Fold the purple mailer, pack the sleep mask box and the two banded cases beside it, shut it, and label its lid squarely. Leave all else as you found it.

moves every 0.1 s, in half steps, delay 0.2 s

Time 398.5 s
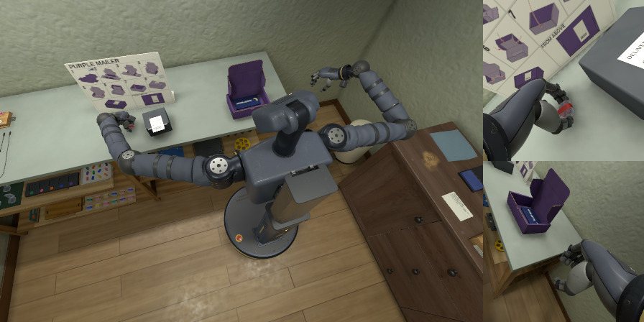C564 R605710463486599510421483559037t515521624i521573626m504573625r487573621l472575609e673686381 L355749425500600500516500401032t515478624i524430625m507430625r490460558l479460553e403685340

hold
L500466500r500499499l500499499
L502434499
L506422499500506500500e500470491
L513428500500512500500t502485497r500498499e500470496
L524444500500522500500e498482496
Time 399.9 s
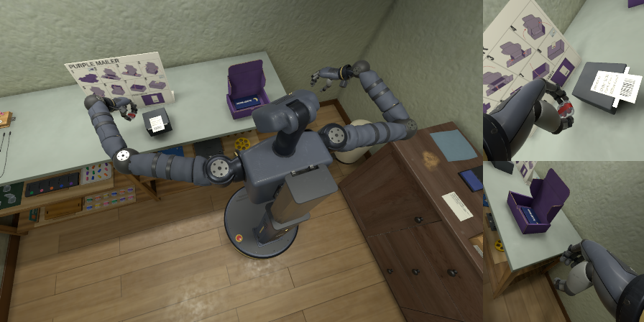C564 R605710463486599510421483559037t515521624i521573626m504573625r487573621l472575609e673686381 L369722425499600500472500404032t516478624i524430625m507430625r490457556l478459551e403677338

L608492508500528500500
L608494508499526498500
L606494509499526498500
L606494509499526498500
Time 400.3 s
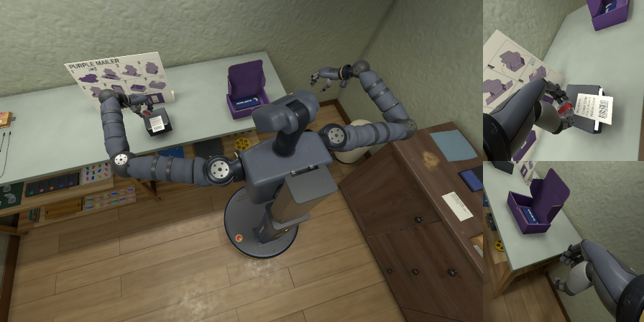C564 R605710463486599510421483559037t515521624i521573626m504573625r487573621l472575609e673686381 L390720427499600500451500413032t516478624i524430625m507430625r490457556l478459551e403676334

L609494510501528497500
L609494510501528497500e502488519
L606494509500526500500e503486525
L606496509500524500500
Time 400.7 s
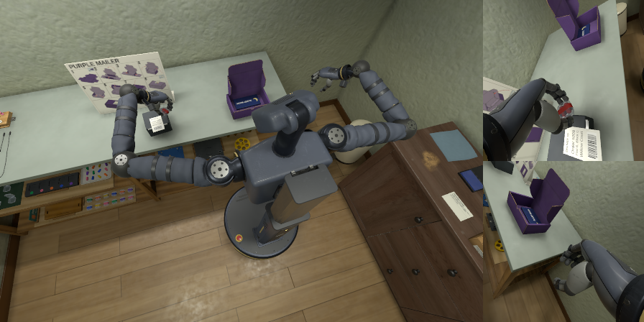C564 R605710463486599510421483559037t515521624i521573626m504573625r487573621l472575609e673686381 L414718429500600500435500424032t516478624i524430625m507430625r490457556l478459551e403676335

L605500512499522498500
L605502516499520498500
L605506516500518500500e510488548
L607506516502518499500e513484551
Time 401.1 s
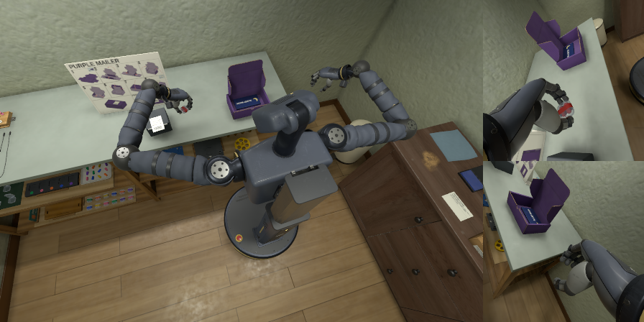C564 R605710463486599510421483559037t515521624i521573626m504573625r487573621l472575609e673686381 L437718431500600500422500438032t516478624i524430625m507430625r490457556l478459551e404674341

L607506516501518497500
L605508516499518498500t500485497
L605508516500518500500
L606506518500518500500e532486571
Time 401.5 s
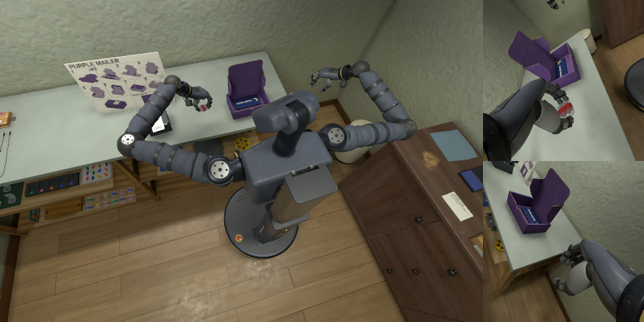C564 R605710463486599510421483559037t515521624i521573626m504573625r487573621l472575609e673686381 L461719435500600500414500449032t516478624i524430625m507430625r490457556l478459551e407671353

L606506518500516500500
L603506522502514499500
L603510526502510499500
L600512532e555494574
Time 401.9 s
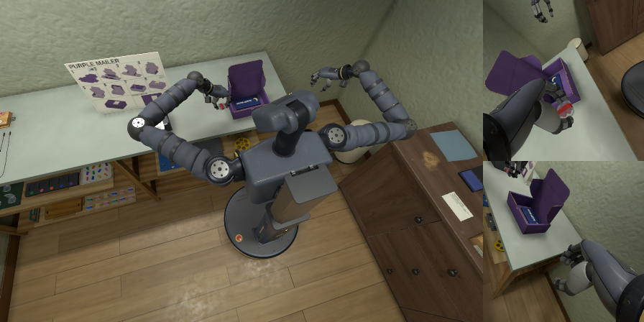C564 R605710463486599510421483559037t515521624i521573626m504573625r487573621l472575609e673686381 L484721439499600500408499461032t515478624i524430625m507430625r490457556l478459551e414669369

L598512538e563488572
L598514542e568492569
L597516545e574500567
L592520549e579508564
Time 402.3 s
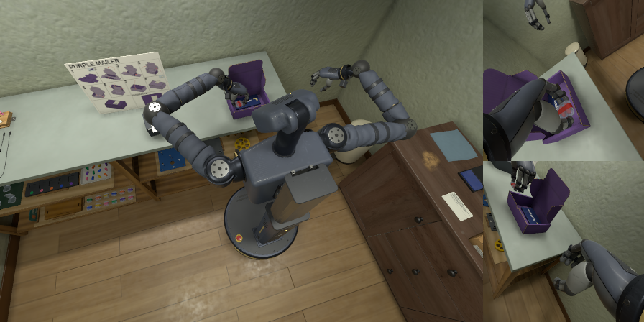C564 R605710463486599510421483559037t515521624i521573626m504573625r487573621l472575609e673686381 L506723446500600500406499466032t515478624i524430625m507430625r490457556l478459551e426668386

L581522550e578514556
L549514534e549510532
L515504513502500499500e516504510
Le496498497
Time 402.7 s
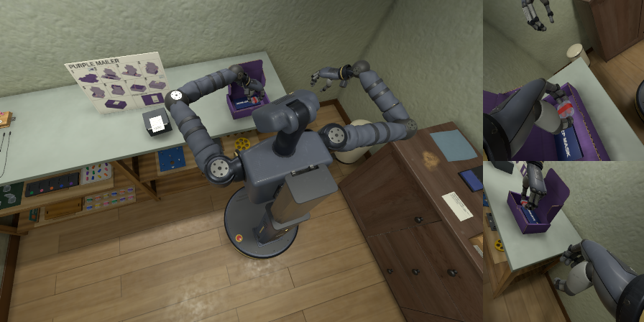C564 R605710463486599510421483559037t515521624i521573626m504573625r487573621l472575609e673686381 L526727457499600499406499466032t515478624i524430625m507430625r490457556l478459551e443669400

hold
L498504501
L501534506
L501564511
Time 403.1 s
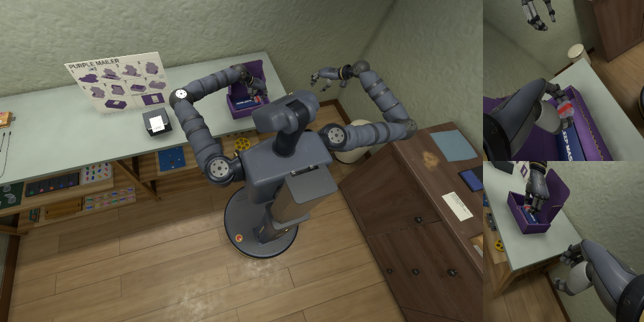C564 R605710463486599510421483559037t515521624i521573626m504573625r487573621l472575609e673686381 L528728458500600500406500466032t515478624i524430625m507430625r490457556l478459551e445670401

L500578509
L499574503e505542506
L500558500e504526503
L500538500e504518503
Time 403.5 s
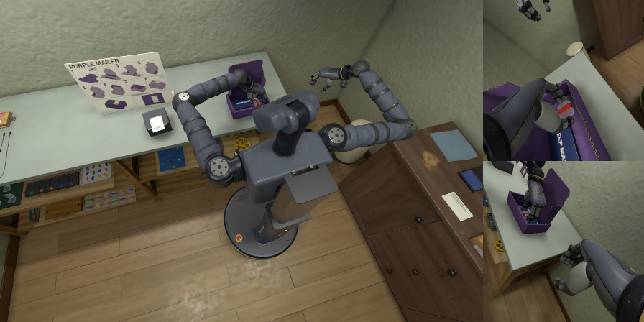C564 R605710463486599510421483559037t515521624i521573626m504573625r487573621l472575609e673686381 L528739460500600500406500466032t515478624i524430625m507430625r490457556l478459551e446677403

L500516500e500512500
Le500502500
hold
hold
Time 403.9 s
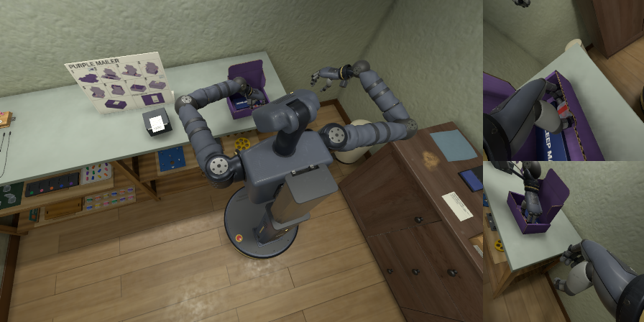C564 R605710463486599510421483559037t515521624i521573626m504573625r487573621l472575609e673686381 L528748460500600500406500466032t515478624i524430625m507430625r490457556l478459551e447681403

Lt501488498i499506499m499506498
Lt500496500i500502500m500502500
Lt500501500i500499500m500499500
Lt500502500i500498500m500498500
